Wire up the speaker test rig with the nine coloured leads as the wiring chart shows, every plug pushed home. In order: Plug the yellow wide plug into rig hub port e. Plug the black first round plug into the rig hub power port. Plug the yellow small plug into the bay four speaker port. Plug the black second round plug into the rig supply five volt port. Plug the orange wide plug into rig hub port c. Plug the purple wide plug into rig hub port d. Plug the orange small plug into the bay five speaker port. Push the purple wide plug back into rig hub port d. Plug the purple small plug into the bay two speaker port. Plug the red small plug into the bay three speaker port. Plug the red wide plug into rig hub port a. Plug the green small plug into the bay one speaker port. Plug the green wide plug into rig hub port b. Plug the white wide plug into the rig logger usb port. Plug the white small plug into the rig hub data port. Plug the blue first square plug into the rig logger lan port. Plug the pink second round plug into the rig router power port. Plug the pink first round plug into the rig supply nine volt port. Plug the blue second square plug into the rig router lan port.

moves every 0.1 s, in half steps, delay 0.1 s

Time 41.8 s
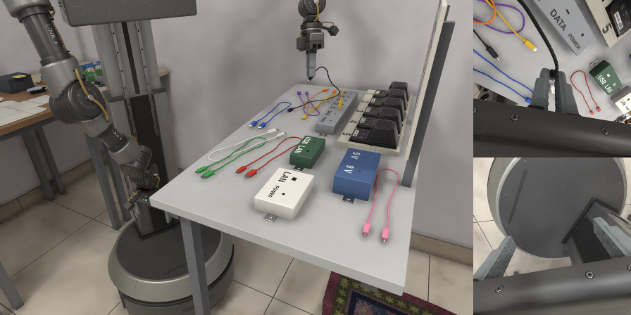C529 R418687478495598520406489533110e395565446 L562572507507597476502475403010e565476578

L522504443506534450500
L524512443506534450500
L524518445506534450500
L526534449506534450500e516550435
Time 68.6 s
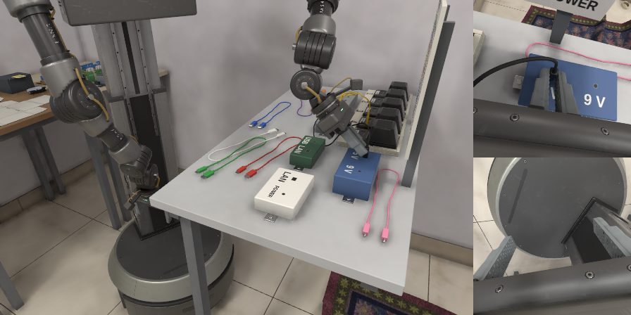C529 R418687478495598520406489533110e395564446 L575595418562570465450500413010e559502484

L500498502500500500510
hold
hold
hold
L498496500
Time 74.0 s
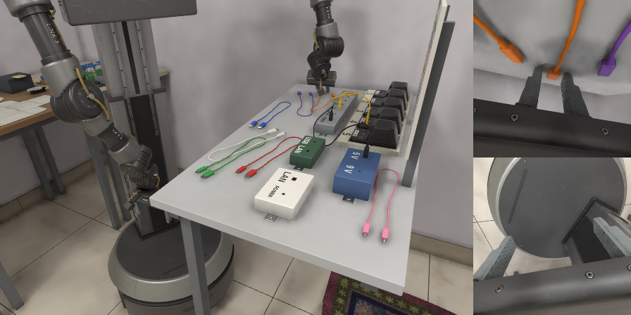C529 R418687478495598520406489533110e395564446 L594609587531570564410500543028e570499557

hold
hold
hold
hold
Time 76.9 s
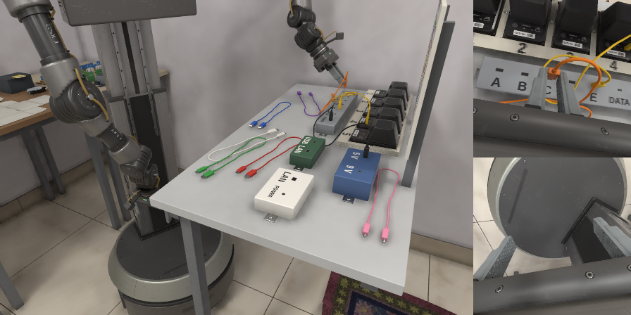C529 R418687478495598520406489533110e395564446 L599589534561571464450500414015e562481583

L504530494
L500512500
L498502502
hold
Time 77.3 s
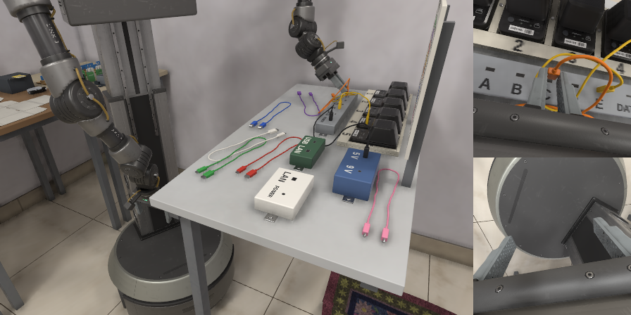C529 R418687478495598520406489533110e395564446 L600593533561570464450500413015e565484577

hold
L500502500
L498506502500500498500
L498508502
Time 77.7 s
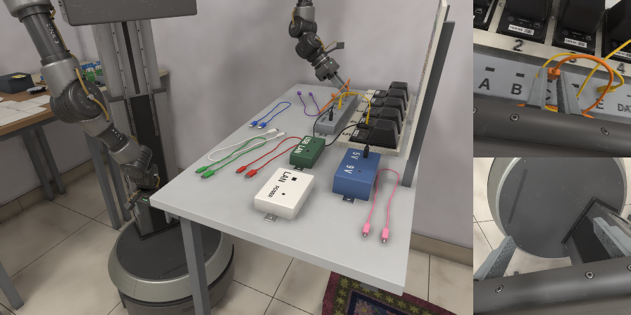C529 R418687478495598520406489533110e395564446 L600594533562570464450500413015e565484577

L498512500
L500512500
L500512500
L500512500e500512494
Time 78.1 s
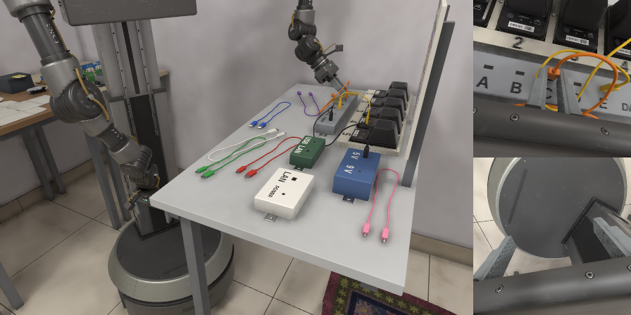C529 R418687478495598520406489533110e395564446 L600596533562570464450500413015e566486574

L500512500e500512496
L500514500e500514494
L500516500e502512492
L500520500e500514494
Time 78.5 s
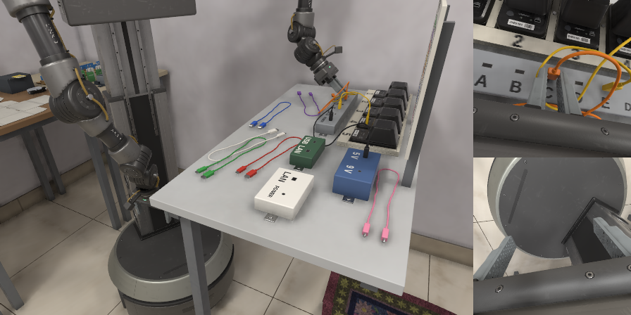C529 R418687478495598520406489533110e395564446 L600597533563569464450500413015e567488573

L500522500e502514490
L502524500e502512490
L500522500e500514494
L502528500
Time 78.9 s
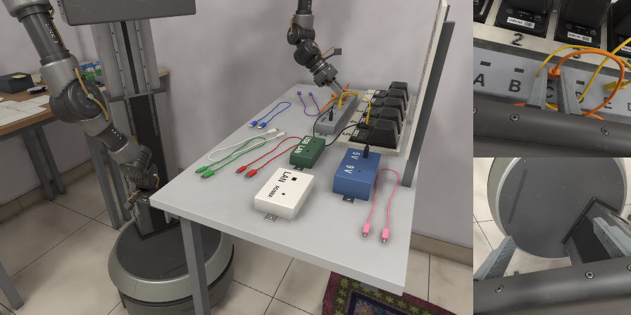C529 R417687478496598520406489533110e395564446 L600598533563568464450500413015e567490572

L504504500500500500500
L504506500502500504500
hold
hold
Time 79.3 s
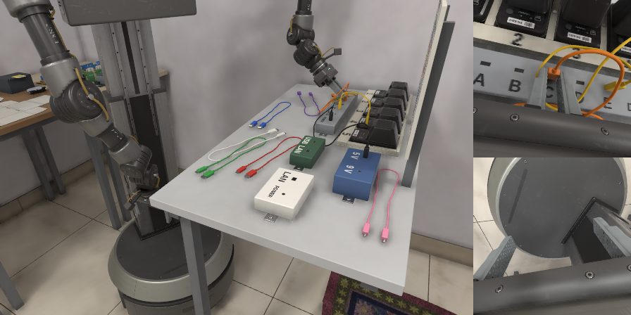C529 R418687478495598520406489533110e395564446 L600598533563569464450500413015e566490573

hold
hold
L502506500502500502500
L502504500
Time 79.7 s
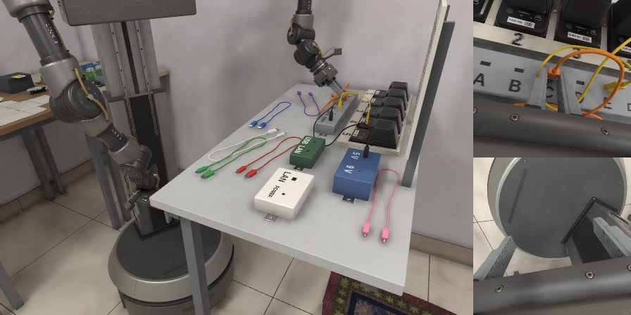C529 R418687478495598520406489533110e395564446 L600598533563569464450500413015e566490573

L500502500
hold
hold
hold
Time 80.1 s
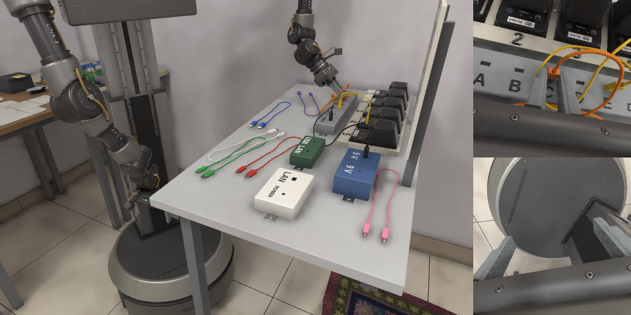C529 R418687478495598520406489533110e395564446 L600598533563569464451500413015e566489574

L500500500500500500500
hold
hold
hold
L500500500500500500510
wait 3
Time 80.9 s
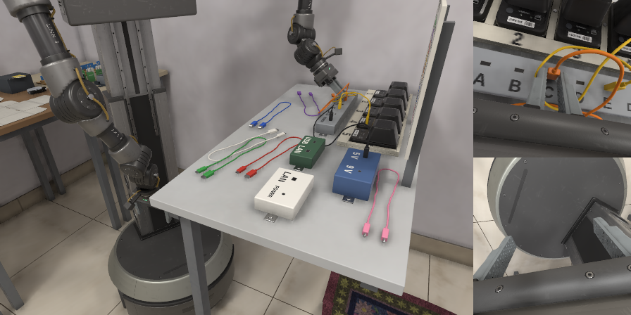C529 R418687478495598520406489533110e395564446 L600598533562569464451500413024e566489574

L496488502502500500500
L490460506504502502500
L480430513510506504500
Re498500500 L469406523520512511500e459392581
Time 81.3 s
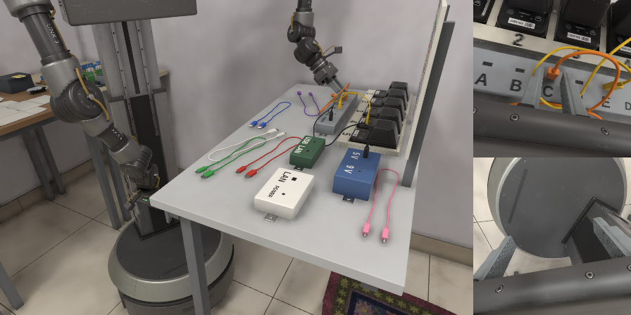C529 R418687478495598520406489533110e395564446 L599594534562571465450501413025e564482580

L459402533531520517500
L456416542541526521500
L454440550547530524503
L456466558551530526500
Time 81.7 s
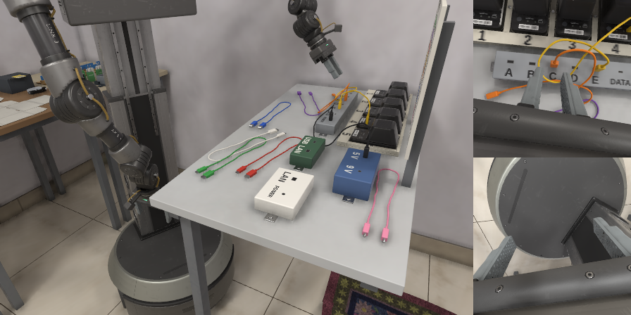C529 R418687478495598520406489533110e395564446 L591577541549583475438513423025e554462592

L458486565551530528500
L460502569551530528500
L461512573551530526500
L459522573551530526500
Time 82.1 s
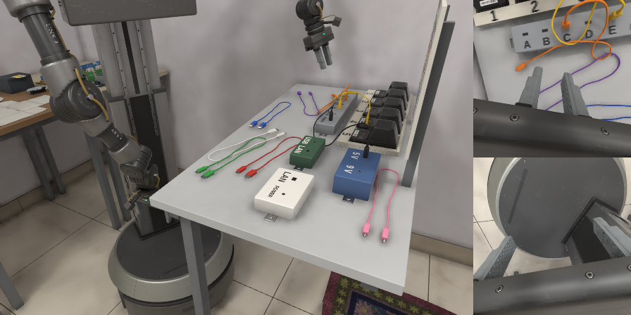C529 R418687478495598520406489533110e395564446 L582574553530595497421523444028e554456591

L461530573553530526500
L463536571553530526500
L465540571551530526500
L468544569551528526500
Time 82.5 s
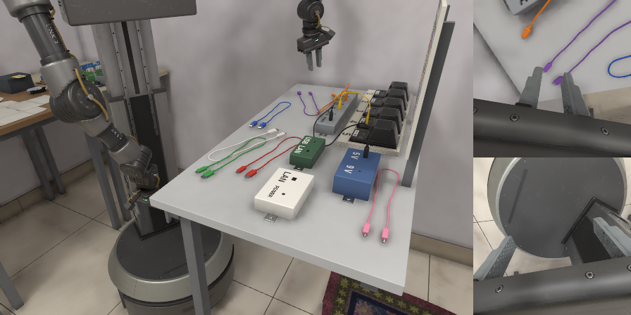C529 R418687478495598520406489533110e395564446 L576579565517596521409524467028e559461586

L470546565551528526500
L472550559551530526500
L476552551551530526500
L483556541549528524500
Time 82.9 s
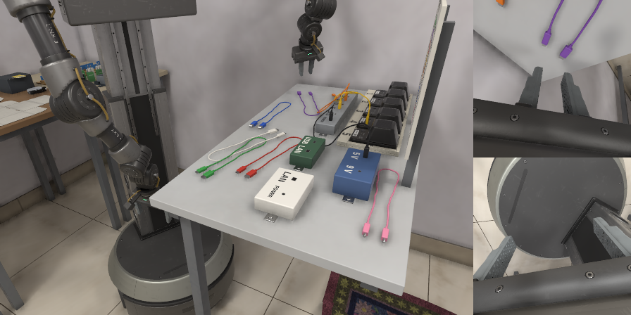C529 R418687478495598520406489533110e395564446 L569589579508585553401512495028e566483576

L489558530541524519500
L493556516528516511500
L496546508514508504500
L496526504
